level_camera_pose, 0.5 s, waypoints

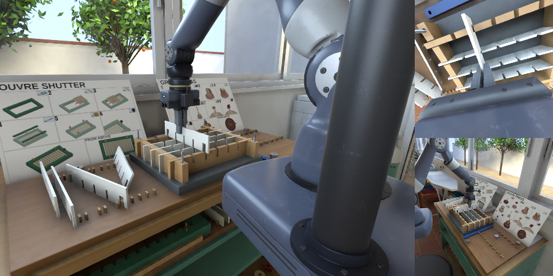R -78 186 695, 1 100 0, 77 -1 64, 4. Base. Camera 317, 0 29 96, 100 -2 0
R480547424501600500577499564004 B500500500

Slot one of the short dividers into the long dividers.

R480555424501600500577499564000
